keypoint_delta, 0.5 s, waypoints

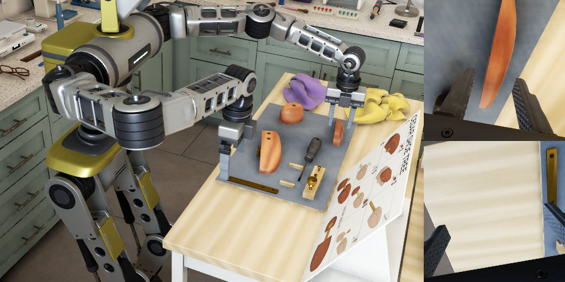R 80 716 1019, 0 100 0, 35 0 94, 110. L 420 809 1367, 0 100 0, 97 0 -26, 45. Base. Camera 876, 2 55 84, 100 -4 0

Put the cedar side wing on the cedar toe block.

R500500500 L500521499501499501501500499 B500500500
